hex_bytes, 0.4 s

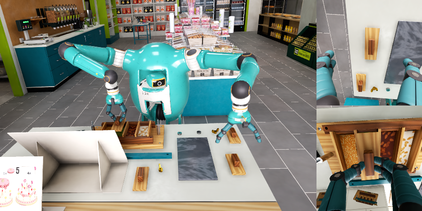R -249 567 1140, 4 100 0, 100 -4 -5, 15, tips 0 -16 144, 12 16 146, -12 16 146. L 314 566 870, 4 100 1, -100 4 4, 126, tips 0 87 138, 12 -85 140, -12 -85 140. Base. Camera 696, -2 40 91, 100 5 0

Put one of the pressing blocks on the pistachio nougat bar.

80580881F800800800FEB800800800800800800800800800800800800800800800000800800800800800800800800800800800800
